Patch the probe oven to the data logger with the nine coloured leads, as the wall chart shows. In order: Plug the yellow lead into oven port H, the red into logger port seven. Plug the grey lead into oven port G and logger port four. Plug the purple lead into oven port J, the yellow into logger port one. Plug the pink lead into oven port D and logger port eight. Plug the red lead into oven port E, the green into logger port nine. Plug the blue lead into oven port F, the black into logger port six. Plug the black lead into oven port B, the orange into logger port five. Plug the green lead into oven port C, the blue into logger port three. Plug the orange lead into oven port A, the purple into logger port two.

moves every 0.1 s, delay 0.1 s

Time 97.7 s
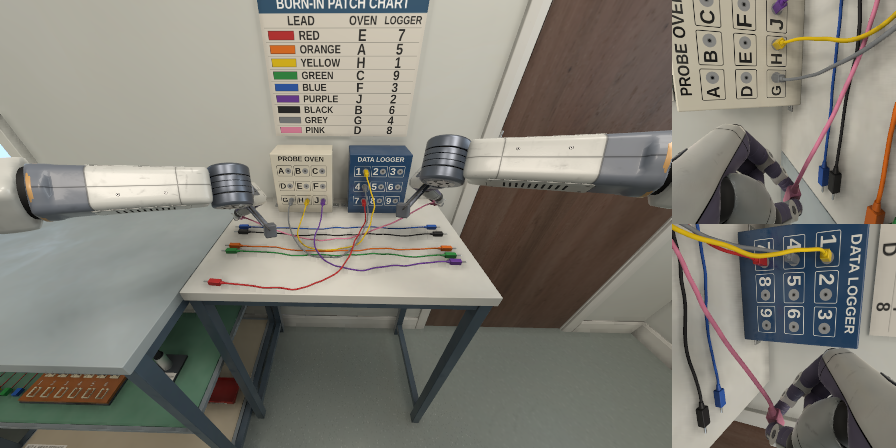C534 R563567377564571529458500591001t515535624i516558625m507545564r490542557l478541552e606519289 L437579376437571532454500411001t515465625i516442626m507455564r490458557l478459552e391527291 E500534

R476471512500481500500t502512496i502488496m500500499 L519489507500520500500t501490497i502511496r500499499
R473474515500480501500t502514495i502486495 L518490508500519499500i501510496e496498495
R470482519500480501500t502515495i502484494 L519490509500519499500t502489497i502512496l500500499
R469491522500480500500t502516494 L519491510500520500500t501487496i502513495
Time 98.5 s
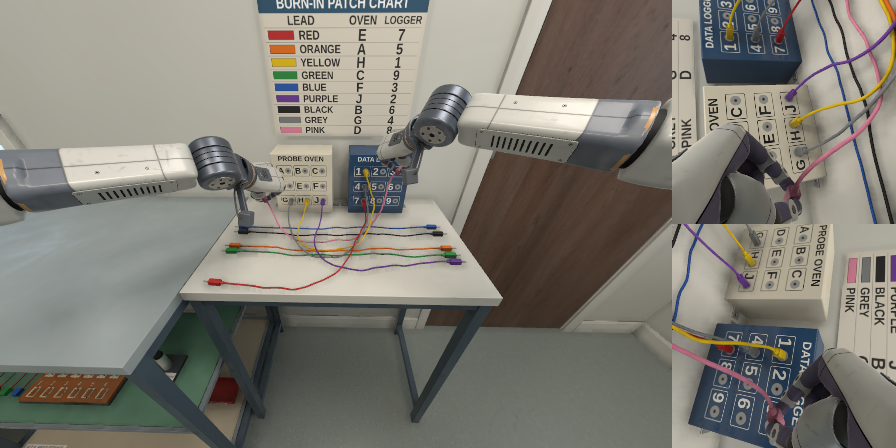C534 R540554392540571558417501556000t516536624i516558625m507545563r490543556l478542551e600519294 L453571384463571560415499448000t515464624i516443626m507455563r490457556l478459551e389527289 E500534

R494538508500480500500 L516503516500520500500
R500542504500480501500 L514505518500519500500
R502541503500480501500 L510505519501519500500
R503538503500481500500 L507505520501520500500
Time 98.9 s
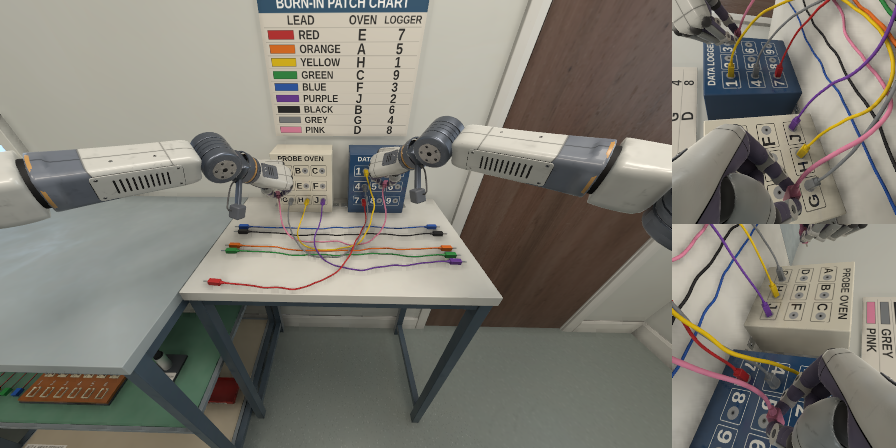C534 R535567396522571567405500531000t516536624i516558625m507545563r490543556l478542551e602531298 L460572391481571568404499473000t515464625i516443626m507455563r490457556l478459551e391531293 E500534

R503534505500480500500 L503504519500520500500e507528515
R502529506500480500500t501513496i502486495 L501504517500520500500e509527514
R503522507500484500500t501515495i503484494 L501503513501516499500e509521512
R501516506t501516494i503483493 L501503509501509499500
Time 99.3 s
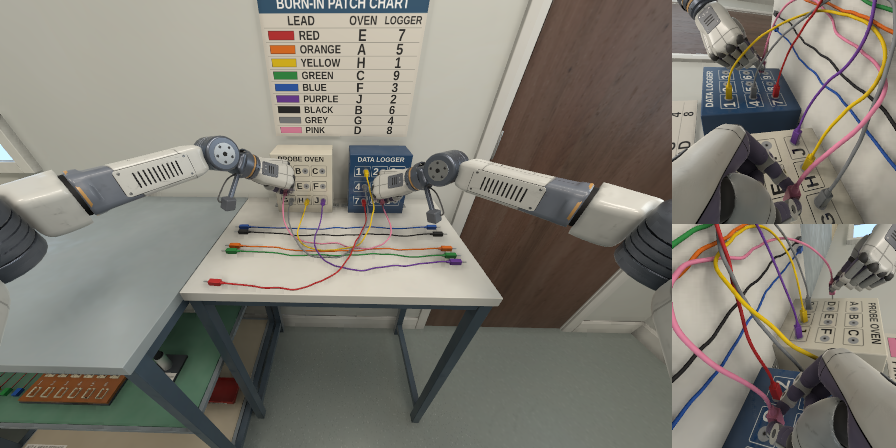C534 R536582398503571570400500505000t516536624i516558625m507545563r490543556l478542551e606546300 L463574398499571570400500499000t515464625i516443626m507455563r490457556l478459551e394541299 E500534

R500509504501497500500t501514496i502486495 L501501506t503485495i503515494
R499505501t501509497i502491497r500501499 L500500502t502490497i502510497
R500501500t501507498i501493498r500501500 Lt502492497i501509497
hold
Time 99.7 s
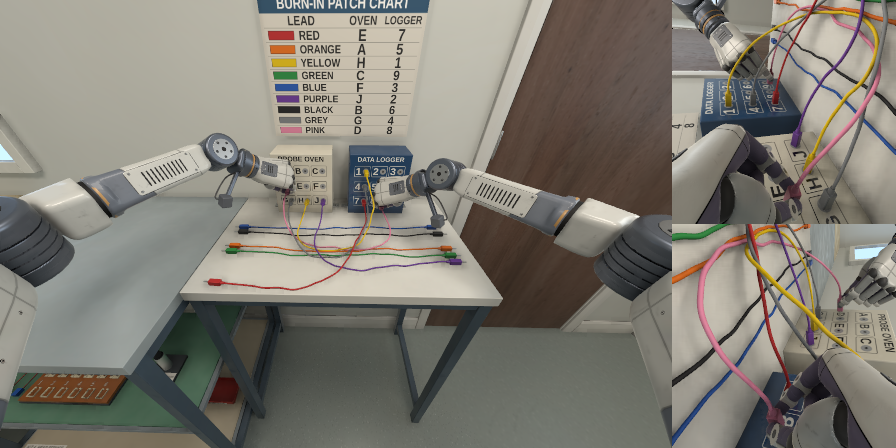C534 R536586400497571571400500497001t515536624i516558625m507545563r490543556l478542551e605551301 L463575401506570571400501507000t515464625i517443626m507455563r490457556l478459551e397545301 E500534

R500500500m500500501l500500501 Ll501500501
Lr500500501
hold
hold
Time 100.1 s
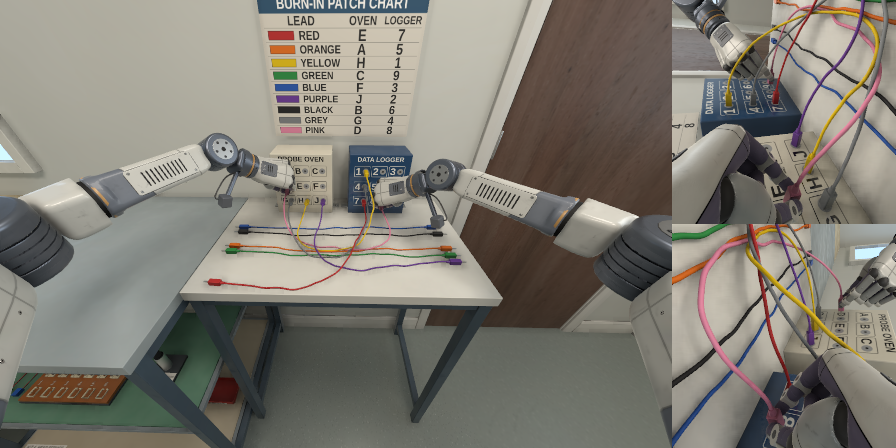C534 R536586400498571571400500497001t515536624i516558626m507545563r490543556l478542551e605551301 L463574401505570571400500507001t515465624i516443626m507455563r490457556l478459551e397545301 E500534

R500499499 L500499499
hold
hold
hold
hold
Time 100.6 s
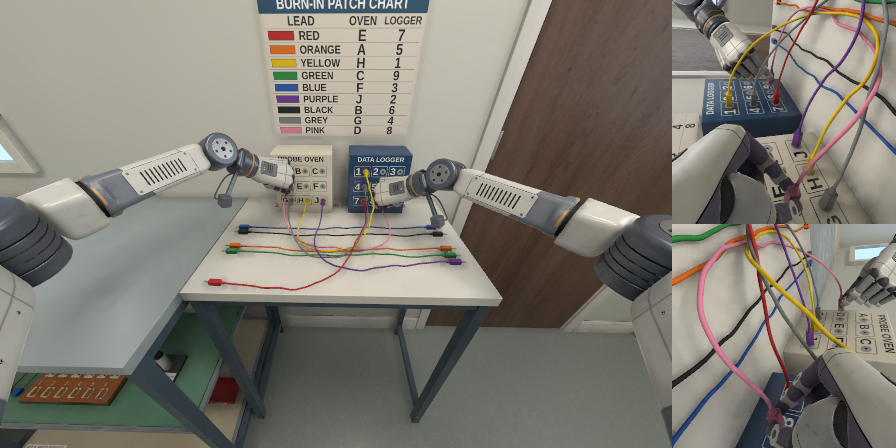C534 R536586400498571571400500497001t515536624i516558626m507545564r490543556l478542552e605551301 L463574401505570571400500507001t515465624i516443626m507455563r490457557l478459552e396545301 E500534

hold
R501502503 L500501502
R502503507 L500502504
R501503508 L500502506
R500501507 L500501506
R499499504 L500500505
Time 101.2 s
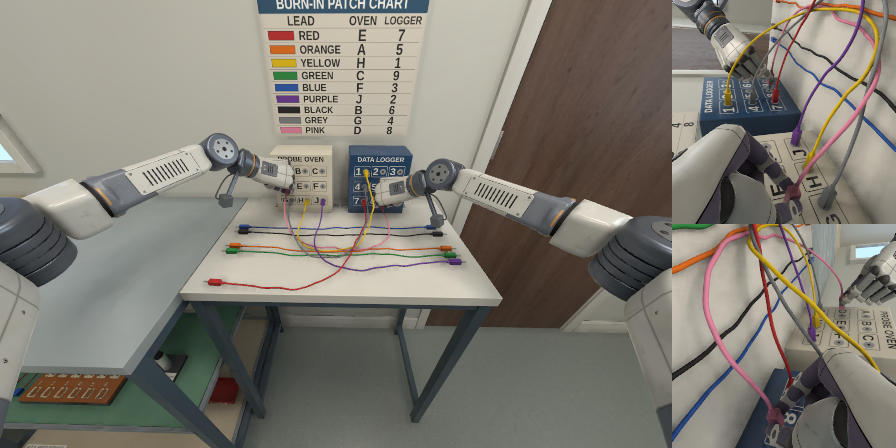C534 R536587402498571571400500497001t515536624i516558626m507545564r490543556l478542552e604552302 L463575402505570571400500507001t515465624i516443626m507455563r490457557l478459552e397546302 E500534

R500499504 L500499504
R500500504 L500500504
L500500503
R500500503t500508498i502491497r500499500l501500500 L500501503t500490498
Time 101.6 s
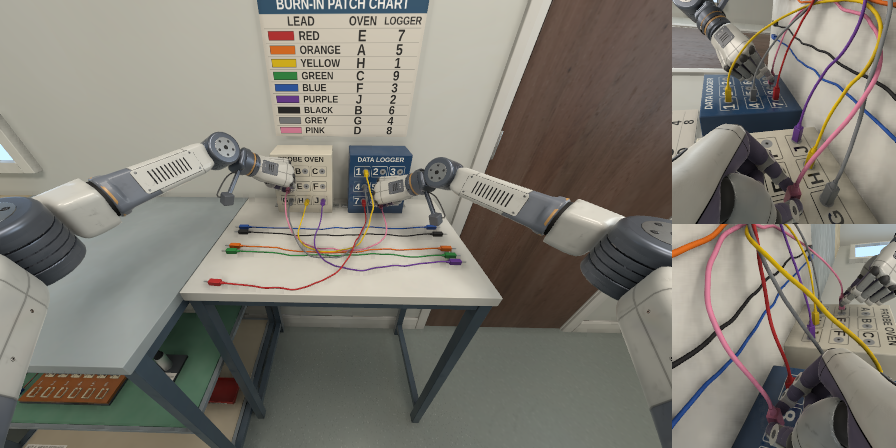C534 R536587403498571571400500497001t516536624i516558626m507545564r490543556l478542552e602553303 L463575404505570571400501507001t516465624i516443626m507455563r490457557l478459552e399546303 E500534

Rt500510497i502489496 Lt500488497i502511496r500500499
Rt500512496i502487495m500500499 Lt500487496i502513495
Rt500514495i502486495r500500499 Lt500485495i502515495l500500499
Rt500515495i502485495 Lt500484494i503516494
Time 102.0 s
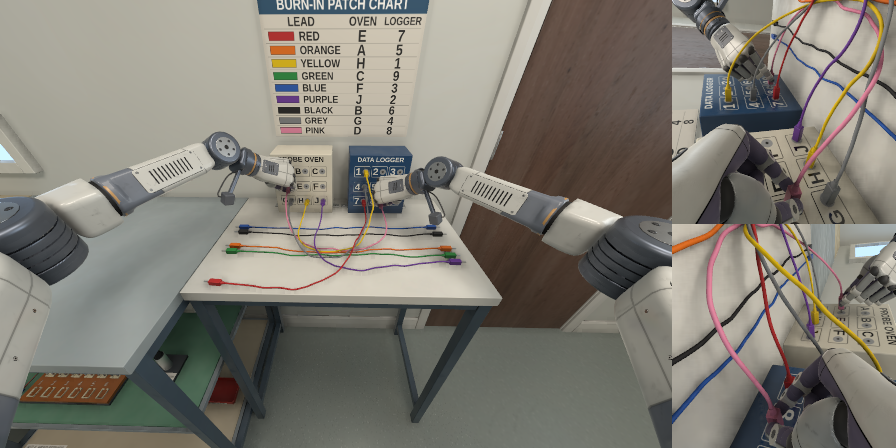C534 R536586404498571571400500497001t516536624i516557625m507545563r490543557l478542551e602553303 L463575405505570571400500507001t516465625i516443626m507455563r490457556l478459552e399546303 E500534

Rt501524490i504476489m500500501 Lt502475489i505525488
R501502503t503531485i506469483 L499501503500501501500t503468484i507532482
R501502505500499500500t503532485i506469483 L499501505t503468484i507533482
R501502506i505469483m500500499 L498501506500501500500
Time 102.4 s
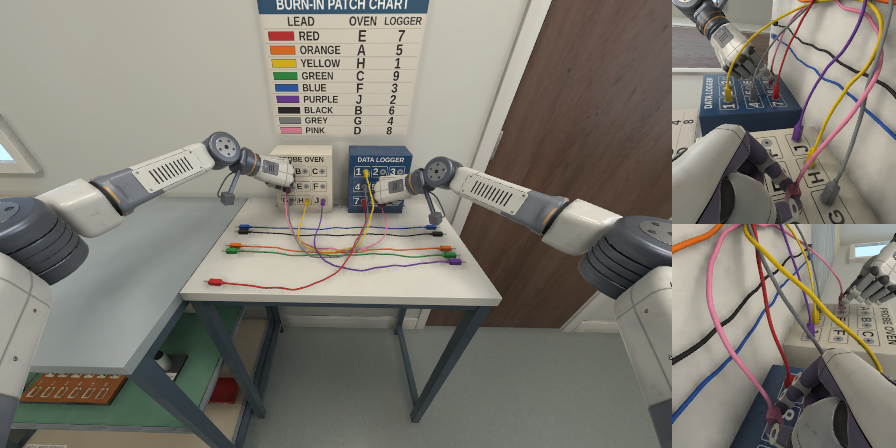C534 R536587404498571571400500497000t516536624i517557625m507545563r490543556l478542551e602553303 L463575405506570571400500508000t516464624i516443625m507455563r490457556l478459551e399546304 E500534

R501502507500498500500 L498501507500501500500
R501502508 L498502508500502500500
R501502507500499500500 L499502506
hold
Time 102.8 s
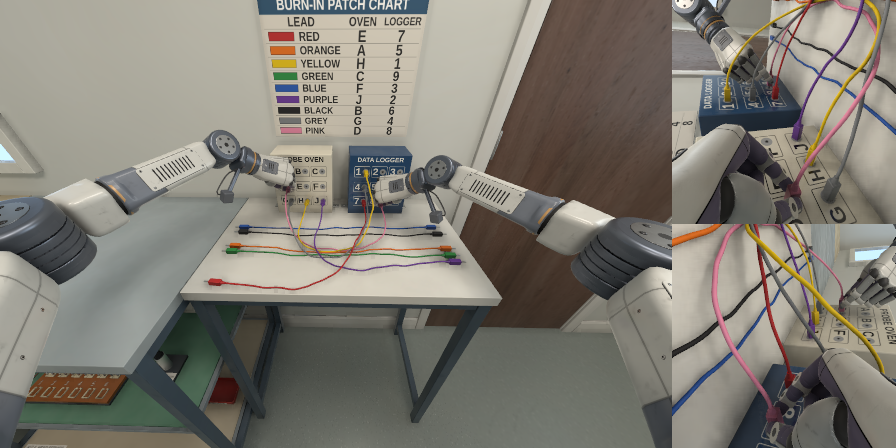C534 R536587405496571570400500494000t516537624i517557625m507545563r490543556l478542551e601554305 L463574406507571570401500510000t516463624i516443626m507455563r490457556l478459551e401547305 E500534

hold
hold
R501502504t501517494i502483493 L499502504t500483494i503518493
R501502502t499500500i500499500e502496498 L499502502t500499500i500501500
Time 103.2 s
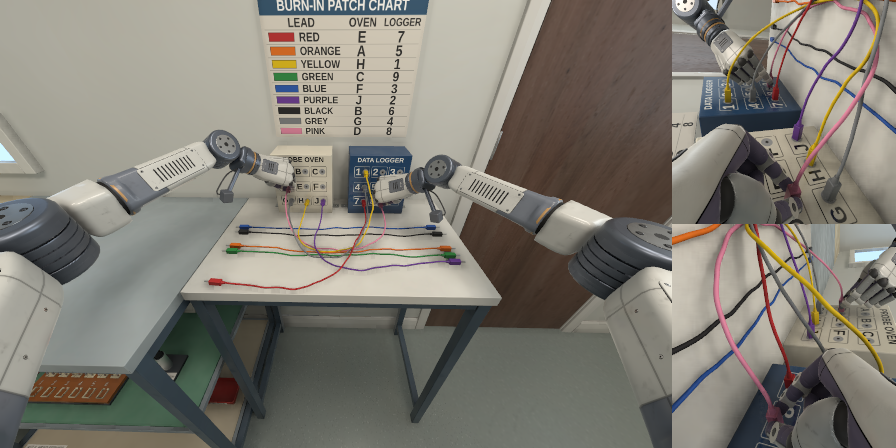C534 R536587406495571570400500494000t516537624i517557625m507545563r490543556l478542551e600554305 L463575406507571570401500511000t516463624i516443626m507455563r490457556l478459551e401547305 E500534

R500503499t500498500i500502500 L499502499500499500500t500502500i500498500
R500503495500501500500t500496500i500504500 L500503495t500504500i499496500
R499503491t500496500i500504500 L501503492500498500500t500505499i500495499m500500502r500501502l500501501
R498501489500501500500 L502502490t500505500m500501505r500503503l501502505
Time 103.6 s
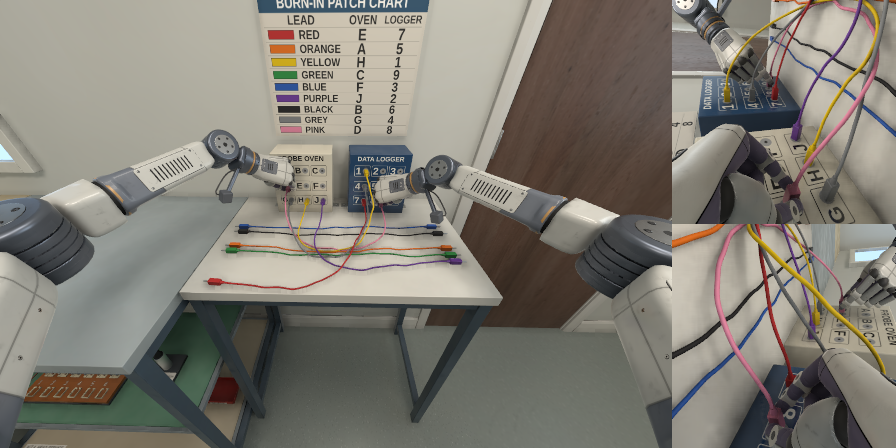C534 R536587404496571571400500494004t516534624i516560626m507545563r490543556l478542551e602553303 L463575405507571570400500510004t516466624i515440626m507455563r490457556l478459551e400547303 E500534

R498500489500502500500m500499503r500499502l500499501 L502500489t499502500i500498500m500501504r500502506l500501504
R498500491t500499500m500499504r500499504l501497503 L502501491500499500500m499501506r500501504l500501503e493493494
R499501494m500499508r500497505l501498505 L501501494m499500505r500500503l500500503e495494496
Ri499500500r500499506l500500504 Lm500500505r500500502
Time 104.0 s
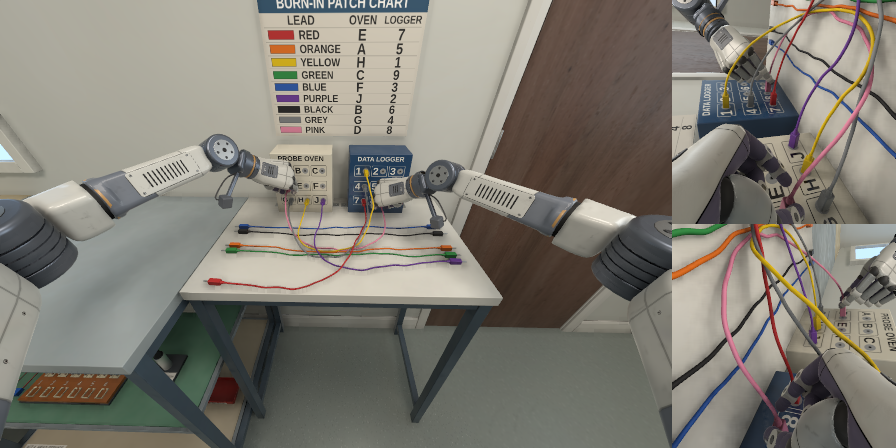C534 R536587400498571571400500497007t516531624i516563626m507544565r490542558l478540553e605551301 L464575401505571571400500508009t515470624i515436626m507457568r490460561l478460555e397546301 E500534

Rm499500504l500500503 Lm500500502r500500502l500499503
Rm499500502r500501503 Lm500500502r500500502l501500502
Rm500500502r500500502l500500502 Lm500500502r500500502
Rt500504500i501493500m500500503r500500502l500500502 Lt500496500i500506500r500500502l501501501
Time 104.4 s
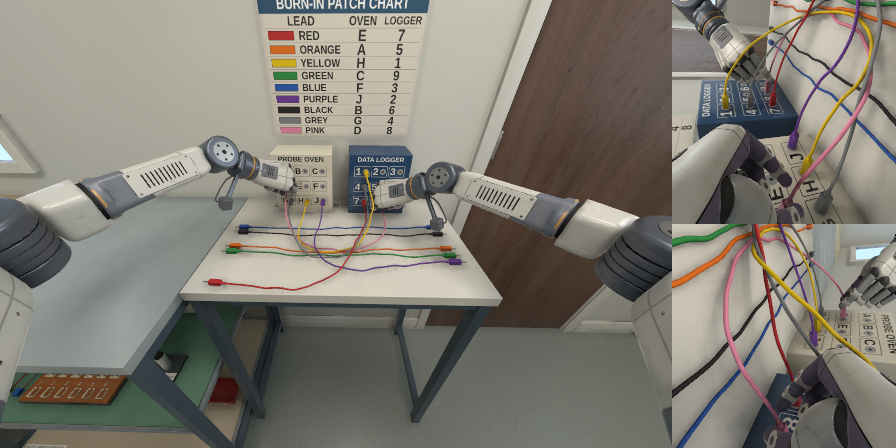C534 R536588399498571571400500497008t516531624i515563626m506543571r490541564l479539557e605551301 L463576400505570571400500507008t515470624i516436626m506457573r490460564l478460558e396545301 E500534

hold
Rt500504500 Lt500496500i501506499
Rt499504500 Lt500496500
Rt500503499i501495498 Lt500501500i500501500
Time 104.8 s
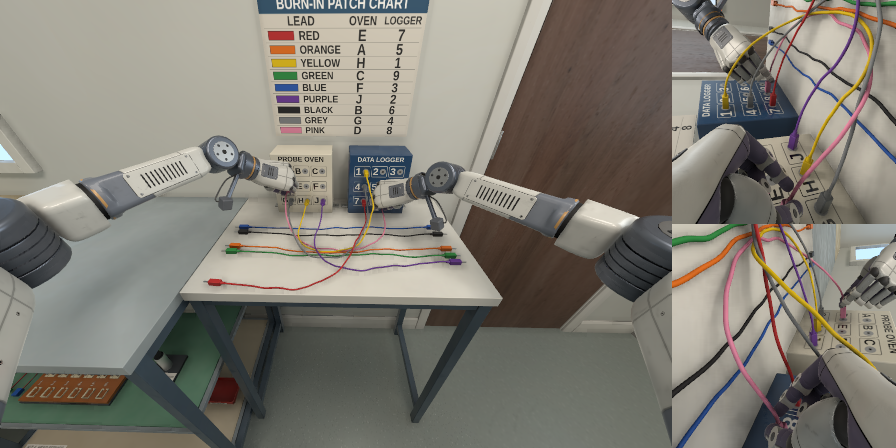C534 R536588399498571571400500497001t516534624i516557626m506543574r490541566l478539559e605551301 L463576400505571571400500507002t515466624i516442626m506457574r490460566l479461559e396545301 E500534

Rt500502500i500500499 Lt500495498i501507498m500500499r500500499l500500499
Rt500501500i500501500 Lt501486495i502515494m500500497r500500497l500500498
Rt500502500i500498500 Lt502480492i504520491l501500497
Rt500506498i501493498m500500497r500500498l501500498 Lm500500497r500500497
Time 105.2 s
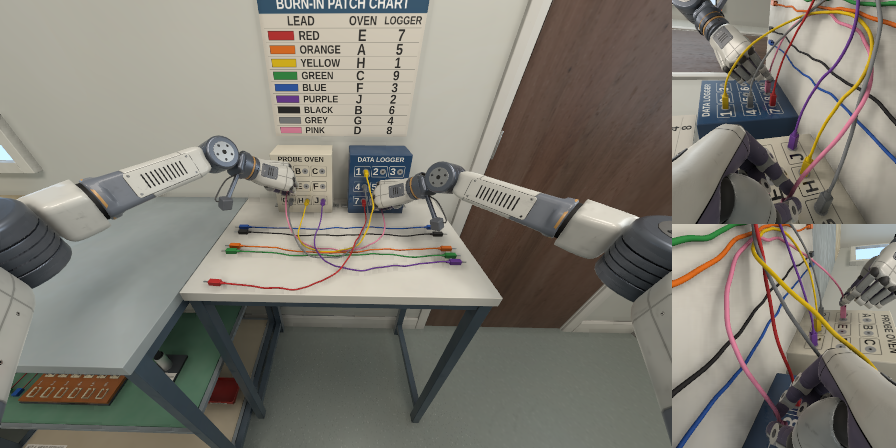C534 R536588399498571571400500497000t515537624i516556625m506543574r490541566l478539559e605551301 L463576400505571571400500507000t516463623i517447624m506457573r490460564l479461559e396545301 E500534

Rt500505498i501494498r500500497 Lt502482493m500500497r500500497l501499497
Rt500504499i500496499m500500497l501500497 Lt501484494i503515493m500500497r500500497
Rt500503499m500500497r500500497 Lt501490497i502510497m500500497r500500497l500500498
R500500501m500500497l500501498 L500500501t500497499i501504499m500500497r500499497l500500498
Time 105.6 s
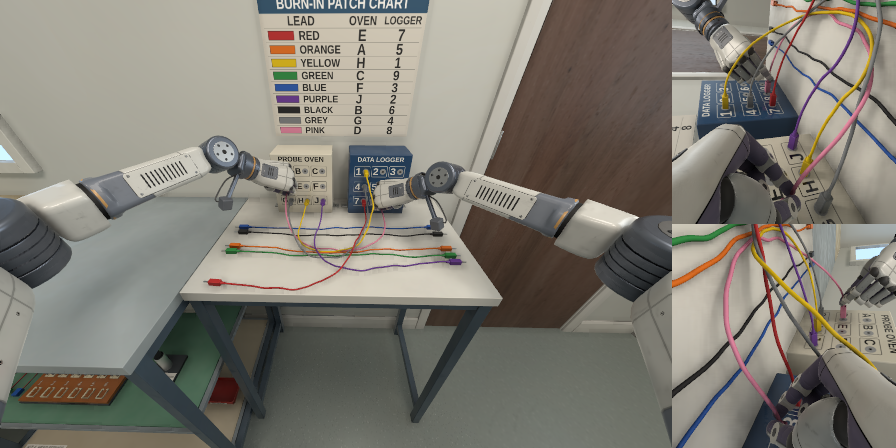C534 R536588399498571571400500497000t515537624i516554625m506544571r490541563l479539557e605551301 L463576400505571571400500507000t516461623i517448624m506457569r490460561l479460555e396545301 E500534

R500500503r500501498 L500499503m500500497
R501499505500499500500 L500499506500501500500t500495499m500500497l500499499
R501499507 L499499508m500499498r499498499l500499499
R501500509500498500500i500498499 L498500510500501500500t500494498i500505498
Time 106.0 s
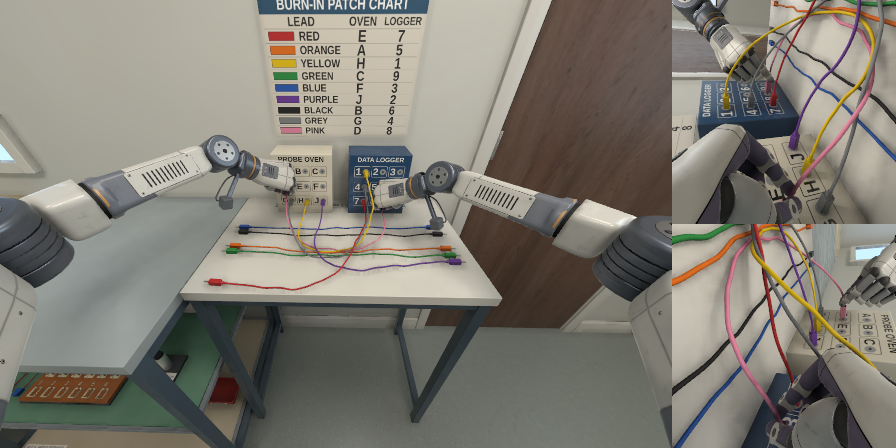C534 R536587400497571571400500496000t516537624i516554625m506544568r490541561l479540555e605552302 L464575401506571571400500508000t516463624i517448624m507456566r490459558l479460553e397546302 E500534

R501502511t499502499m500500501 L498501511500501500500t500493498i501507498m500499499l500499499
R502501512500498500500r500500501l500500501 L498502513500502500500t499492498r500499499
R503501513t498504499i501495499 L499502513t498491497i501509497m500500499l500499499
R503502514501499500500t497506499i501493498m500500499r500500499l500500499 L498502514501501500500i501510496m500500499r500499499
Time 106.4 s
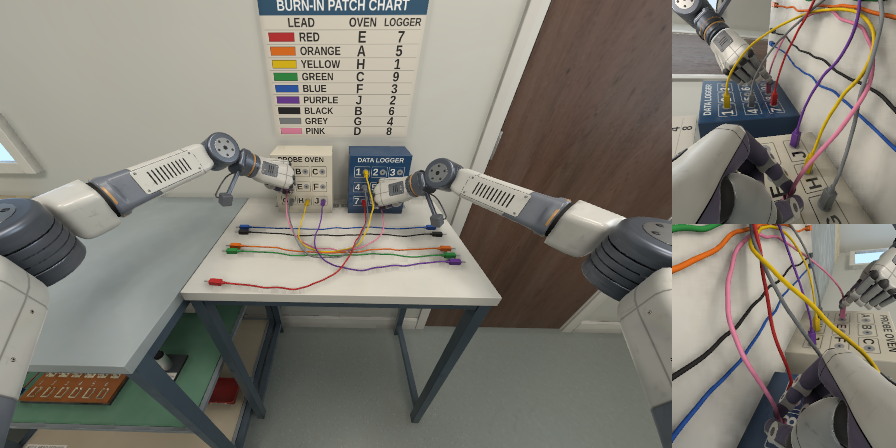C534 R536587402495571570400500494000t518537624i516554625m506544569r490541561l479540555e603553304 L463575403507571570401500510000t519463624i517446625m507455564r490458557l478459552e399547304 E500534

R503503516501499500500m500500498 L498503516501501500500t497493498i501509497
R504503516 L497503517t497494498i501508497
R503502513m500500498r499500499 L498503513
Rt496505498i501494498r499501498l500500499
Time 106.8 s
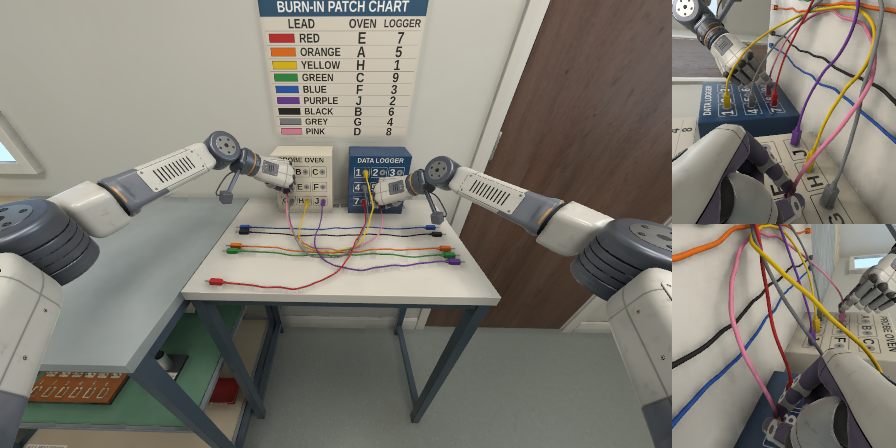C534 R536587404493572570400500491000t520538624i517554625m506544568r490541560l479540554e601555305 L463575405509571570401500513000t520462624i517446625m507455563r490457556l478458551e401548306 E500534

Rt495503499i500495499r500501499
Rt495502499i500497499m500500501 Lt496493498i501509497
R503502512m500500502r500499502l501500501 L498502511t496492498i501510497
R502501506t495501500i500497499l501500502 L499501506
R500501500t495502500m500500502r500499503 L500501500
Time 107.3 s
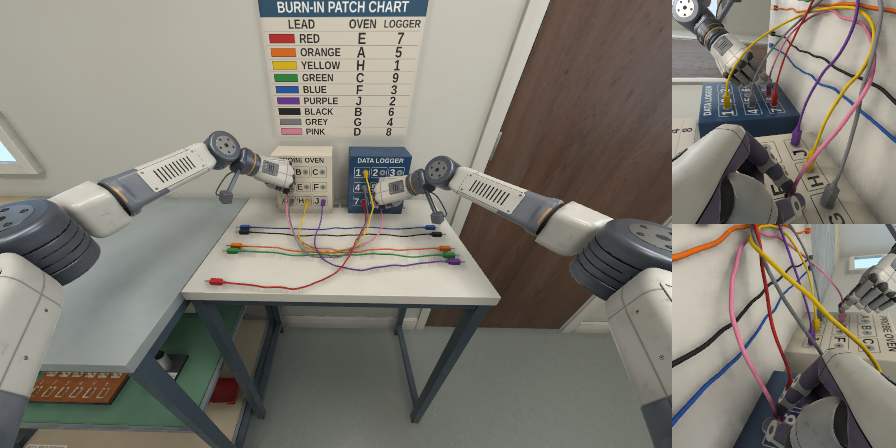C534 R536587404494571570400500491000t520537624i517555626m506544568r490541560l479540554e601555306 L463575405509571570401500513000t520462624i517446625m507455563r490457556l478458551e401548306 E500534

R500500500t495504499i500495498r500500501 L500501500t496494498i501508497
R500500501t496503499 Lt496495499i500506498m500500501
Ri501496499 L500499501t497497499i500504498m500500502r500501502l501501501
Rt497502499i501497499 Lt497497499i500503499m500501503r500501503l501501502
Rr500500501l500499501 Lt497498499m500501504r500501504l501502503
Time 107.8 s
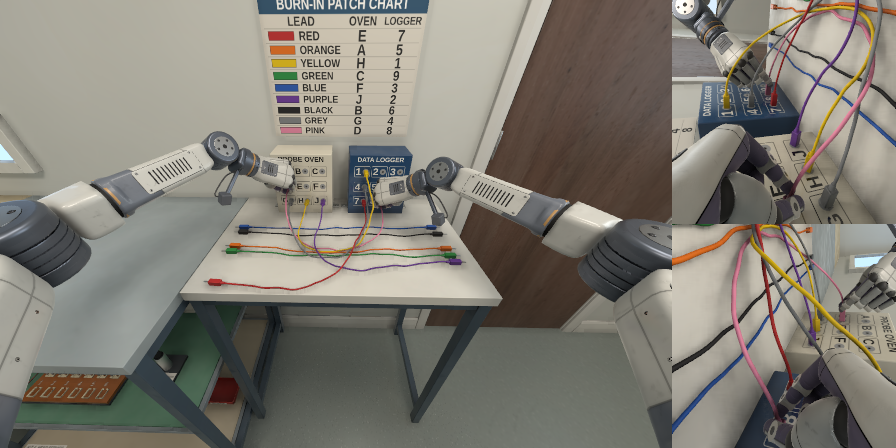C534 R536587402494571570400500492000t518537624i516555625m506544569r490541562l479540555e603554303 L463575403508571570401500512000t518463624i516446625m507455564r490457557l478458552e399547304 E500534

Rt497501499i500498499m500500501 Li500502499r500500502
Rt497499500i499502500m500500502r500500502l500500502 Lt497501500i500498500m500501503r500500502l501501503
Rt497496500i499506500m500499503r500499503l500500502 Lt497504500i499494500m500502504r500499503l500501504
Rt497495500i499507500m500499503r500499503 Lt497505500i499493500m500502504r500502506
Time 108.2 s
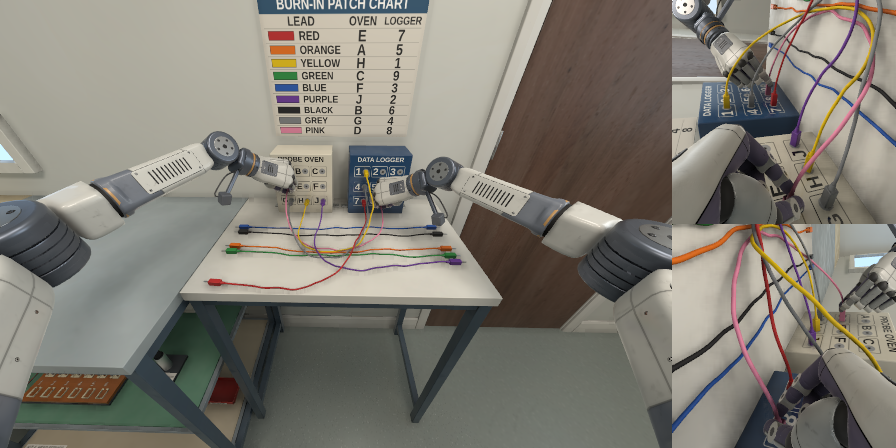C534 R536587402494571570400500492000t518537624i516555625m506544570r490541563l479540557e603554303 L463575403508571570401500512000t518464624i516445625m507457568r490458560l479460555e399547303 E500534

Rt497495500i499506500m500500502r500500502l500500502 Lt497505500i499493500m500500502r500502504l500500503
Rt498497500m500501502r500500501 Li499496500m500499502r500501503
Rt499499500l500500501 Lt500501500i500499500r500500501
Lt500499500m500499502
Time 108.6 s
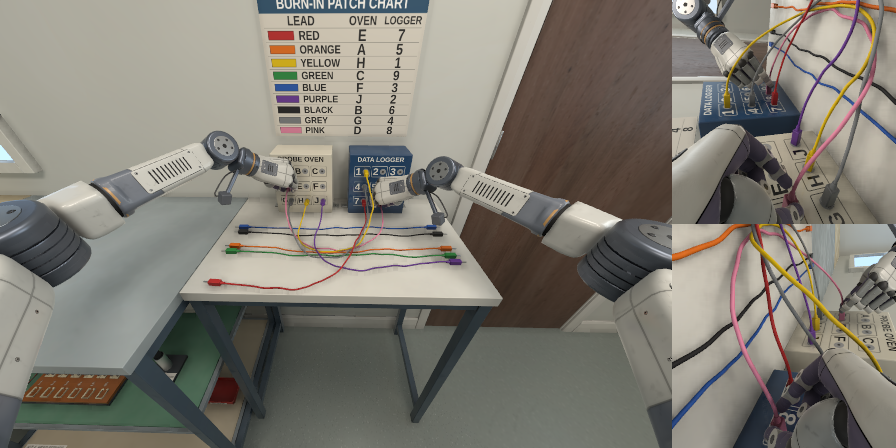C534 R536587403494571570400500492007t515531624i515562625m506544574r490540566l478540559e602554303 L463575404508570570401500512007t515470624i515438625m507457573r490460566l479461559e399547303 E500534

R500496497 L500497497
R501489492 L499492492
R501480487500504500500e511481491 L496485485500496500500e486485487
R501473484500511500500e512468487 L495482479500489500500
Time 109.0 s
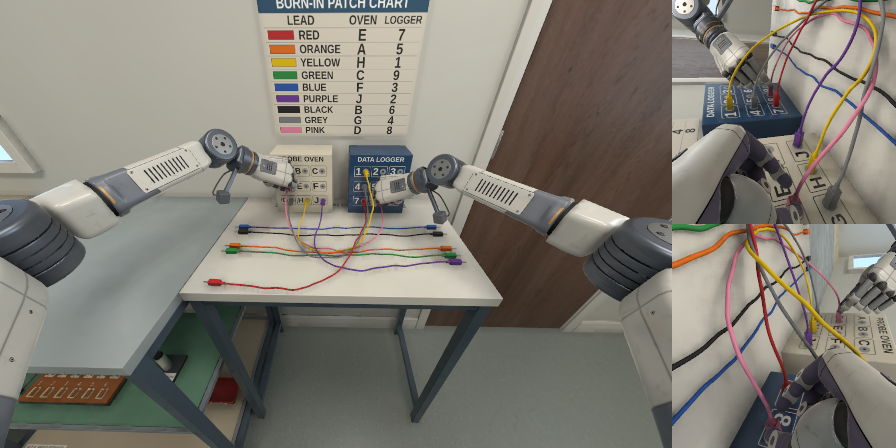C535 R536584401494571570400500492008t515531624i515563625m506544575r490540566l478540559e603553302 L463573401508570570401500512007t515469624i515438625m507457574r490460566l479461559e398547302 E500534

R500466485500517500500 L493482474500484500500
R501462488500520500500 L490486470500482499500
R501460492500520500500 L488493468500481499500
R501459493500520500500 L487500467499480500500
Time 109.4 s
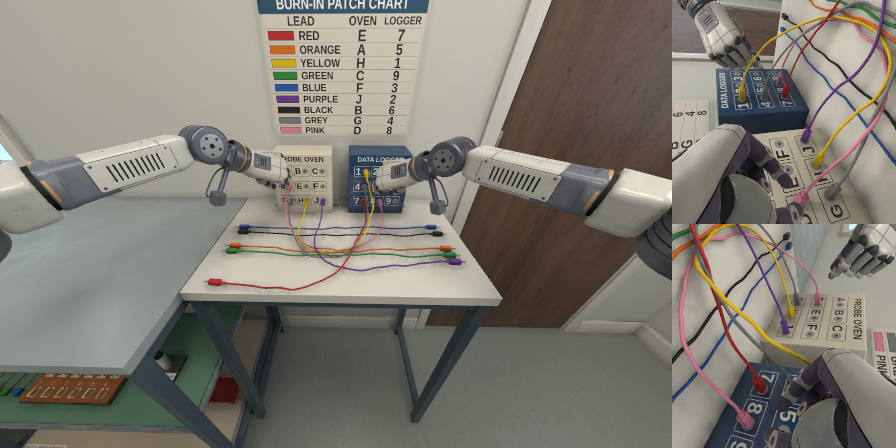C534 R537571396511571570401500516008t515531624i515563625m506544575r490540566l478540559e607539297 L459566391493570571401500490007t515468624i515438625m507457574r490460566l479461559e390536294 E500534

R504462490500520500500e492461489 L487505467499481500500e487475474
R509467486500521500500 L487507467499481500500
R515482481500521500500 L487508467500481500500
R520500477499521500500 L487509467500480500500
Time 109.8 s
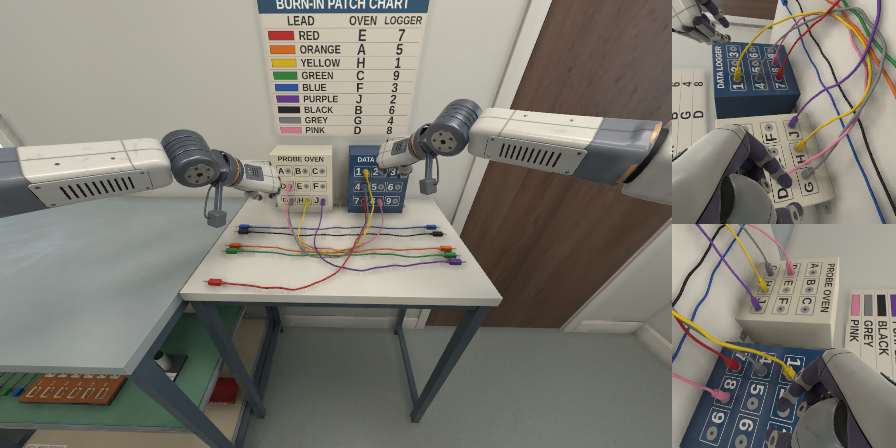C534 R540556391530570564409500542008t515531624i515563625m506544575r490540566l478540559e604523293 L453568378475570566407500464007t515468624i515438625m507457574r490460566l479461559e384526283 E500534

R524514476499520500500 L487509468500480500500
R525520476500520500500 L487508469500480499500
R524521476500520500500 L487508469500481499500e495497491
R524522475500521500500 L486508468499481500500
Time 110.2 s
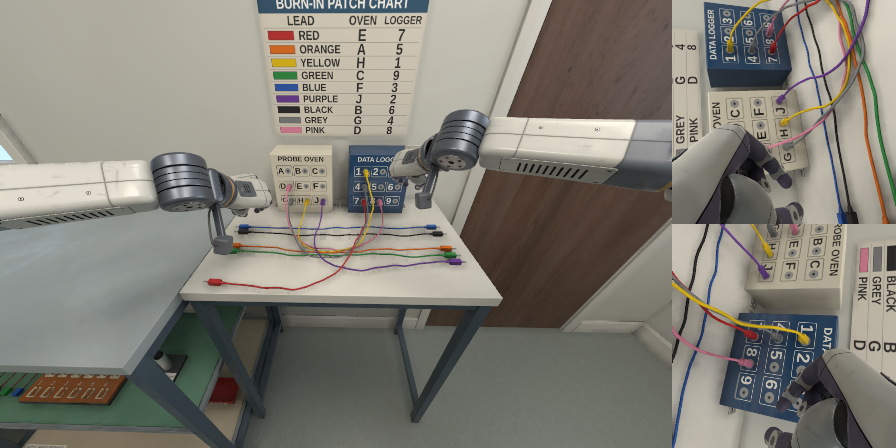C534 R550562381546570554424500566008t515531624i515563625m506544575r490540566l478540559e608520287 L447572364458570558420501441007t515468624i515438625m507457574r490460566l479461559e380526278 E500534

R524520476500520500500e505498494 L486508468499481500500
R525521476500520500500 L486509468499480500500
R524521477499520500500 L486510469499480500500
R523523477499521500500 L487512469499480501500
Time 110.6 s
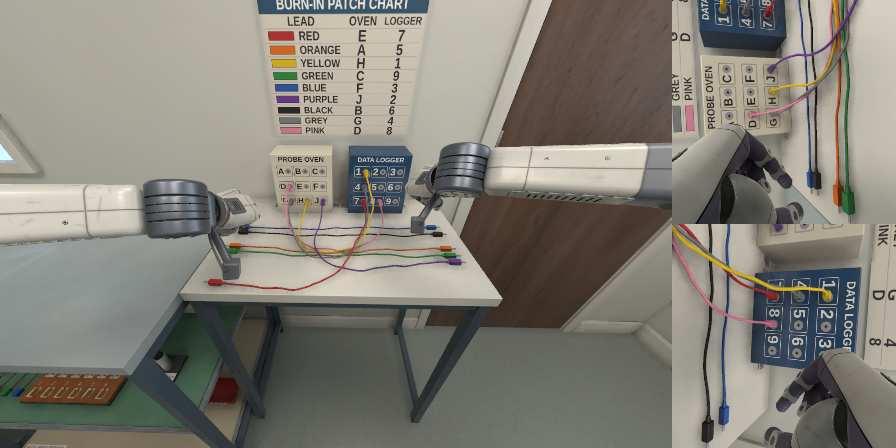C534 R561570370559570539445499584008t515531624i515563625m506544575r490540566l478540559e612520284 L441575351445571545438501422007t515468624i515438625m507457574r490460566l479461559e378525275 E500534

R522524479499521500500 L488515472499481501500
R520525482500520500500 L490518476499481501500
R516524486500520500500e492502509 L491519481499480500500e515495516
R512523490499520499500 L493519486499480500500
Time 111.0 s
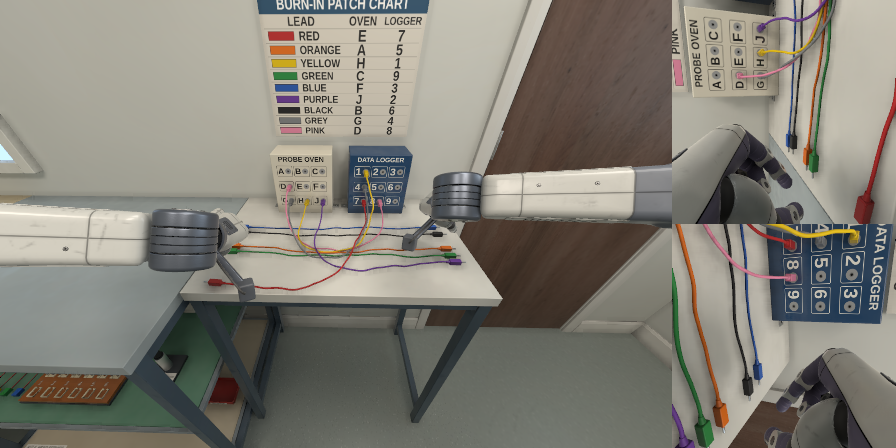C534 R570580361567571521471499596008t515531624i515563625m506544575r490540566l478540559e612523285 L436581339435571529460501408007t515468624i515438625m507457574r490460566l479461559e380525277 E500534

R508518493499520499500 L495516490499481501500
R506514496499520500500 L497513493499481501500
R504509498500516500500 L499508496500485500500
R502505499 L500504498500492500500
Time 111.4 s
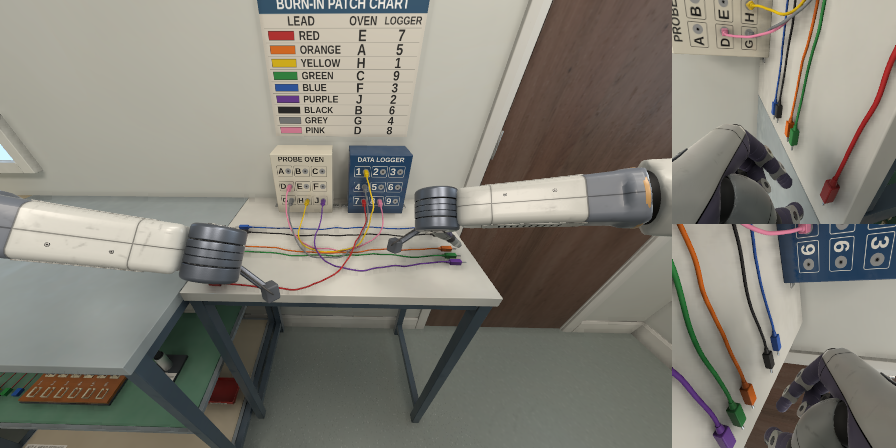C534 R573586358570571501498500600008t515531624i515563625m506544575r490540566l478540559e607523291 L434587335430571510486500401007t515468624i515438625m507457574r490460566l479461559e387524285 E500534

R500501499
hold
hold
R508508503500502500500 L500507501
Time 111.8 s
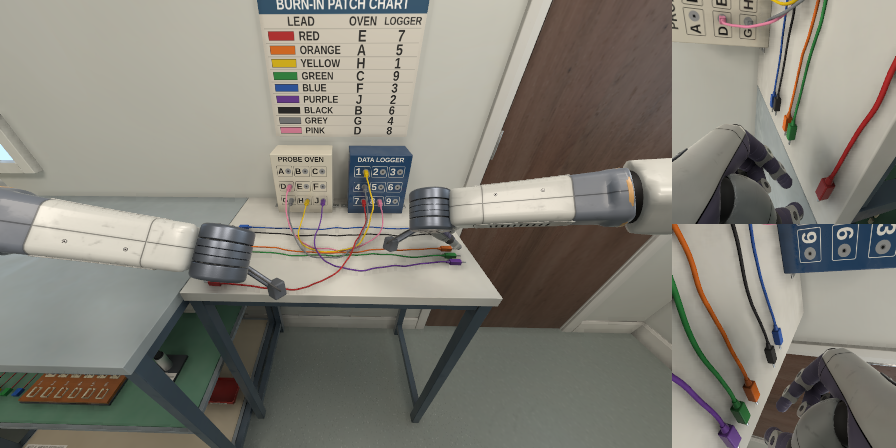C534 R573587358571571499502500600008t515531624i515563625m506544575r490540566l478540559e605524293 L434588334430571507490501400007t515468624i515438625m507457574r490460566l479461559e389524287 E500534

R515515504500503500500 L500514501499500500500
R517521504 L501520501
R512520502e510518501 L501520501e505506507
R506517501e507517502 L500516500
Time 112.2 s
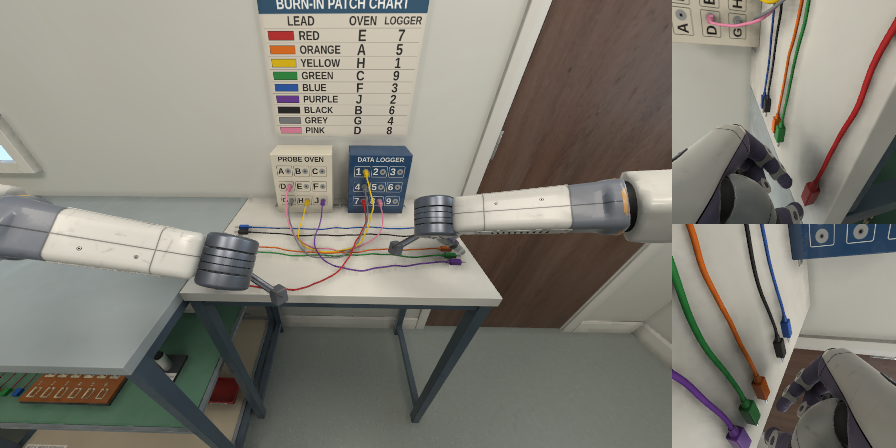C534 R578593359571571497505500600008t515531624i515563625m506544575r490540566l478540559e607527293 L434593334430571507490500400007t515468624i515438625m507457574r490460566l479461559e390526289 E500534

R502512500 L500511500
R500506500i500499500 L500506500
R500503499
R500503494
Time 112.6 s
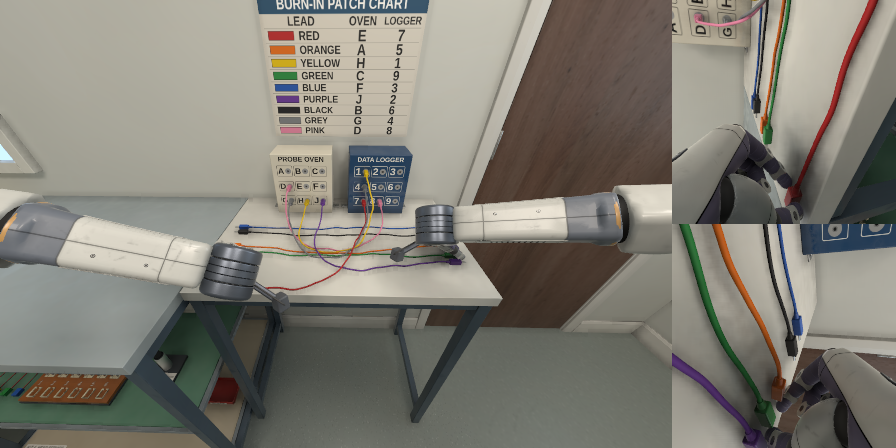C534 R579597359571571497505499600007t515531624i515562625m506544575r490540566l478540559e609531293 L434597335430571507490500400007t515468624i515438625m507457574r490460566l479461559e391527291 E500534

R499502490 L500500500
R499502491
R499501496499500500500
R499501502
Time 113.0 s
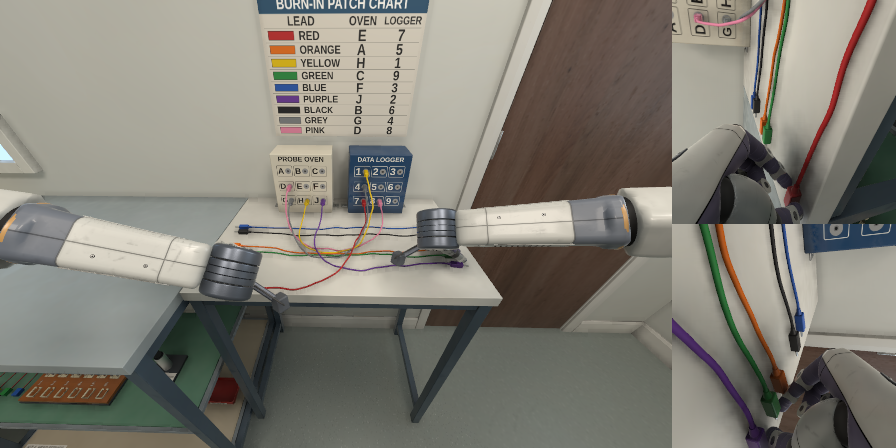C534 R579597356571571497505499600007t514531624i515563626m506544575r490540566l478540559e610532293 L434597335430571507490500400007t515468624i515438625m507457574r490460566l479461559e391527291 E500534

R498501506
R495502506i500498500
R491501503
R489501501
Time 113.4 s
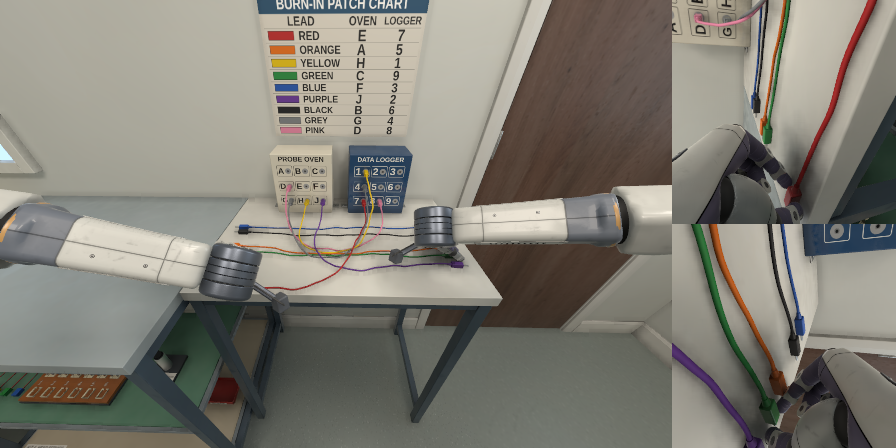C534 R578597358571571497505500600007t514531624i515561625m506544575r490540566l478540559e608532294 L434597335430571507490500400007t515468624i515438625m507457574r490460566l479461559e391527291 E500534

R489502500
R489502501
R489502500
R492502500i500500499
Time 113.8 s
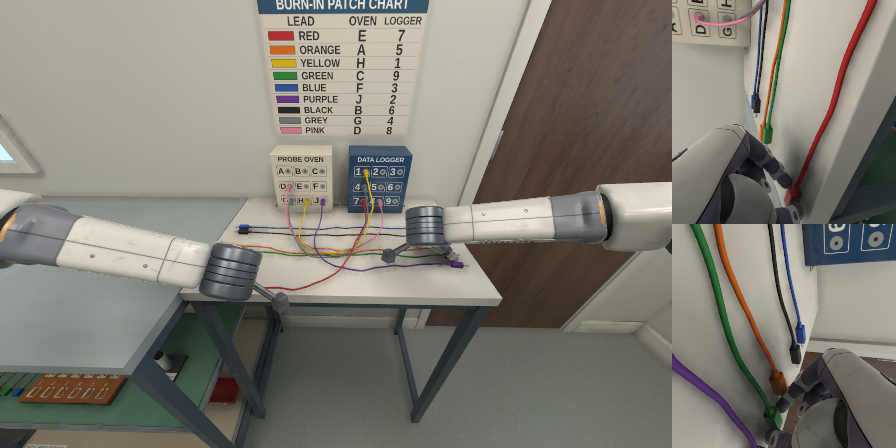C534 R574597358571571497505500600007t514531624i515562626m506544575r490540566l478540559e606532296 L434597335430571507490500400007t515468624i515438625m507457574r490460566l479461559e391527291 E500534

hold
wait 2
Ri500501501
Rt500504500i500498501 Lt500495500i500504500
hold
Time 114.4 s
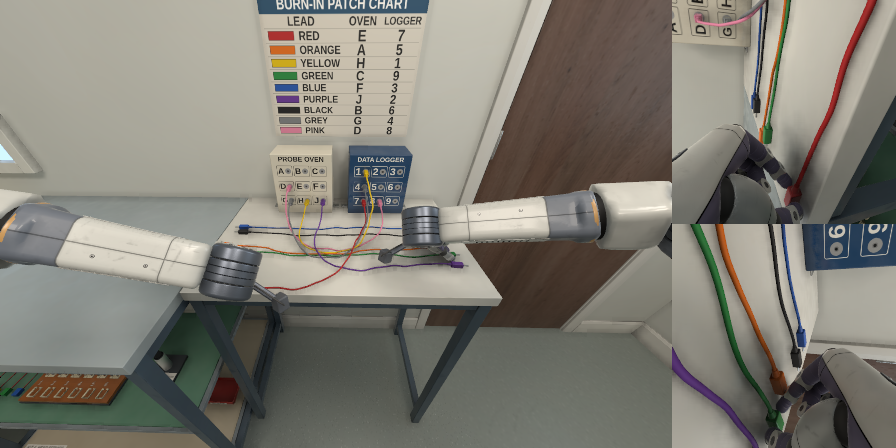C534 R573597358571571497505500600007t514531624i515562625m506544575r490540566l478540559e604532297 L434597335430571507490500400007t515468624i515438625m507457574r490460566l479461559e391527291 E500534

Rt501504500i501495500 Li500505500
Rt500504500i501493499 Lt500499500i500501500
Rt500504500i501493499 Lt501493498i501507498m500500499r500500499l500500499
Rt500501500i500496499 Lt501486495i502513495m500500497r500500497l500500497
